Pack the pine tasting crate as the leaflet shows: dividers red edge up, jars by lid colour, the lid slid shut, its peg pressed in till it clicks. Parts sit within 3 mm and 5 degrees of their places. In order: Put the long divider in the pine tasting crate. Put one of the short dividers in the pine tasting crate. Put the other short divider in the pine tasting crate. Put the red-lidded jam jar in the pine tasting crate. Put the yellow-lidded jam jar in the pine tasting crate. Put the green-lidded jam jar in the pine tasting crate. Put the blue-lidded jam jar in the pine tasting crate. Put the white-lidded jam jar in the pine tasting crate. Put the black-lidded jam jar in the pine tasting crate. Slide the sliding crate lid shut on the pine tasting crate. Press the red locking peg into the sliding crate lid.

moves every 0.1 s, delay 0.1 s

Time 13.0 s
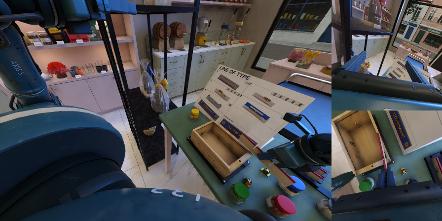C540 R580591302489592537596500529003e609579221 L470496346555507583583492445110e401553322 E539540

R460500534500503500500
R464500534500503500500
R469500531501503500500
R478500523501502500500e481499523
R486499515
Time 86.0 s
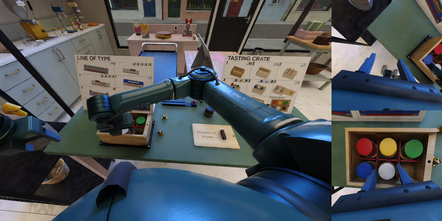C545 R453602324493594534598500519049e528547329 L400583297485595527588500548062e366546222 E481546

R500499499
R500494499
R500486500
R502473501
R508465503499499500500
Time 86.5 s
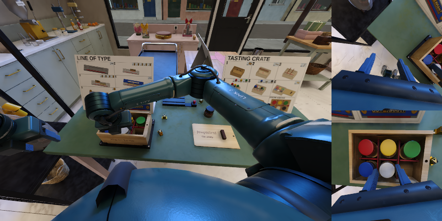C545 R453598324493594534598500519048e528545329 L400583297485595527588500548062e366546222 E481546

R523471508498497499500
R539482514496495498500
R549493517496493497500
R551499518496493497514
R552502518495493497500
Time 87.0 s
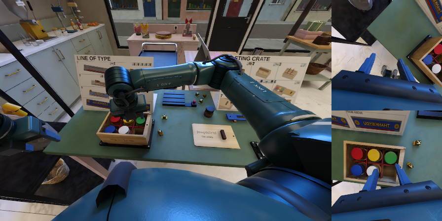C545 R470588329493596529596499527048e543539333 L400583297485595527588500548062e366545222 E481546

R551502518495493498500
R551502518495493498500
R552502519495493497500e555498489
R551502518495493497500e550496486
R552501518496493497500
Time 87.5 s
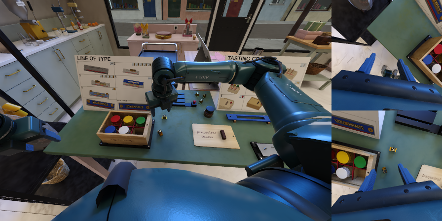C545 R497589339494598519592498540062e572540330 L400583297485595527588500548062e366546222 E481546

R552501518496493498500
R551501519496493498500
R552502519495492497500
R552502518495492497500
R552501518495493498500
